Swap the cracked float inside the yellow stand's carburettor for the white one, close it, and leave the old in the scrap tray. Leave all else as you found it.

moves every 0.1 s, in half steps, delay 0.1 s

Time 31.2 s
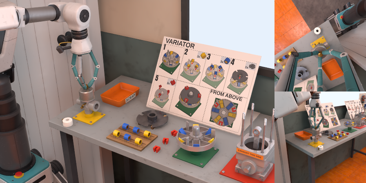C528 R437699650500600500491500600013t500487698i511507698m488506699e364612596

R499496504500354500500e504532488
R499498504500354500500m524489490
R499498504500354500500e501530488
R499496504500354500500
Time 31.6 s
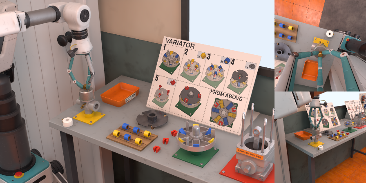C528 R437699650500600500422500562013t500487698i512507698m489506699e365618594

R498498503500354500500
R498498503498354499500e503530492
R498498503500360500500
R498496503500398500500t500511497i486491494m516493494
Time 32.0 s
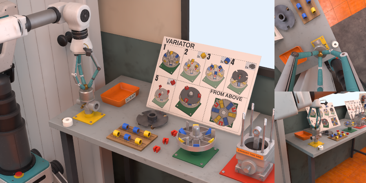C528 R437699650500600500401500486013t500487698i512507698m489506699e366622593

R500498503500442500500t500513496i483490493m519492493
Rt500515495i480488491m521490491
Rt500511496i485491494m516493493
hold
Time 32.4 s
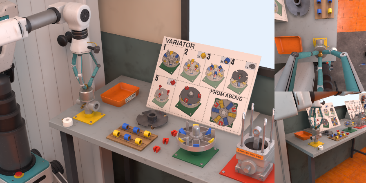C528 R437699650500600500407500462014t500487698i512507698m489506699e366624592

hold
Rt500505498i492495497m508496497
Rt500500501i500499500m500500501
R498498503500504500500t500499500i501500500m499500500
R498498503500510500500t500499500i501501500m499501500
R499498502500528500500t500498499i501501499m499501499
R500498503500550500500t500498500i502501500m498501500e496490499
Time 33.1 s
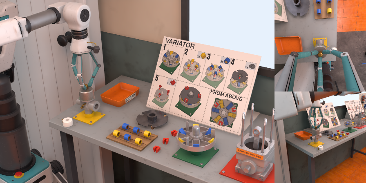C528 R437699650500600500406500467019t500484698i514508699m487508699e366624592

R500498503500582500500t500497500i503501500m497502500
R500498503500608500500m496502500e495476504
R500498503500626500500t500497501i502501501
R500498503499636502500i501501501
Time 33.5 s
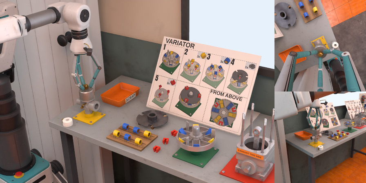C528 R437698650500600500402500519026t500481699i517509699m483510699e365620593

R499498504499638502500
R499498504499640502500t500499500
R500498503498640499500i500501500m499501501
R499498502498640499500e492458511
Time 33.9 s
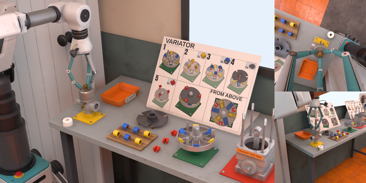C528 R437698650500600500443500582029t500479699i518510700m482510699e365617594

R499498502500638500500
R499496502500638500500i501500500
R500496503500640500500e495464514
R500498503500640500500
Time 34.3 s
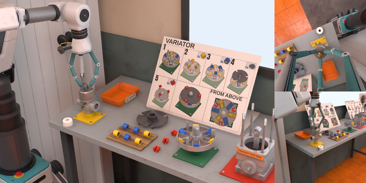C528 R437698650500600500516500599030t500479699i518511700m481511700e364611596

R500498503500640500500e497462518
R499500504500640500500
R499498502500640500500e496462519
R500498503500638500500
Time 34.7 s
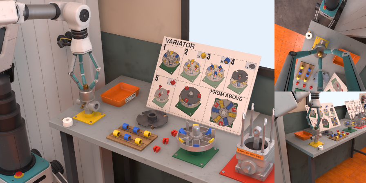C528 R437699650500600500581500559030t500479699i519511700m481511700e364604599

R499498502500638500500e494456525
R500498503500638500500
R499498504500640500500
R499498504500640500500e496456532
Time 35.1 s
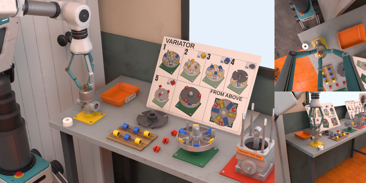C528 R437699650500600500599500486030t500479699i519511700m481511700e363597604

R499498502500640500500
R499496502500640500500e498452540
R499498502500640500500
R500498503500640500500e499452549
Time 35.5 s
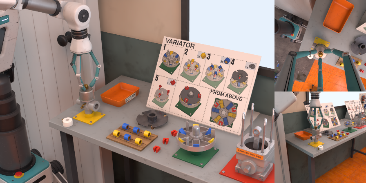C528 R437698650500600500560500420030t500479699i519511700m481511700e363589610

R500498503500638500500
R500496503500632500500e500454557
R500496503500596500500
hold
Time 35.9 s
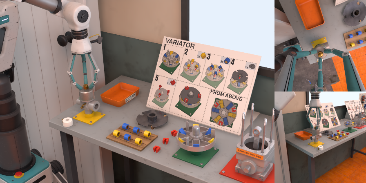C528 R437698650500600500493500400030t500479699i519511700m481511700e362582619

hold
hold
hold
hold
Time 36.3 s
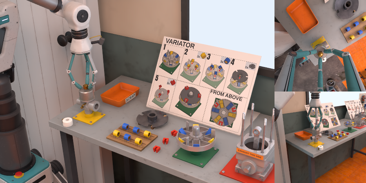C528 R437698650500600500484500401030t500479699i519511700m481511700e362581620

hold
R499500502500504500500t500505500i495497500m505497500
hold
R499500502500502500500t500504500i495497500m505497500
R499498504497494500500i497498499m504498499
R499498504498474499500t500508498i490494496m511494496
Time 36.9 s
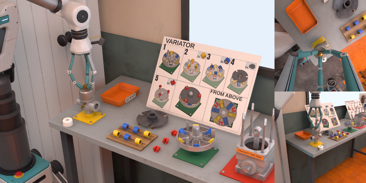C528 R437699650500600500483500402018t500484699i513507700m487508700e362581620

R499498504500450500500t500515495i481489492m519489492
R500498503500416500500t500518493i476486489m524486489
R500498503500386500500e502544450
R500496503500366500500t500516494
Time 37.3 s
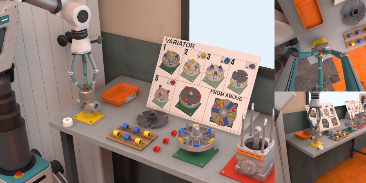C528 R437699650500600500513500401013t500488698i511507699m488506699e362583617

R499496502500358500500m524487489e502552447
R500496503500354500500m524488489
R500496503500352500500e501552454
R500496503500352500500
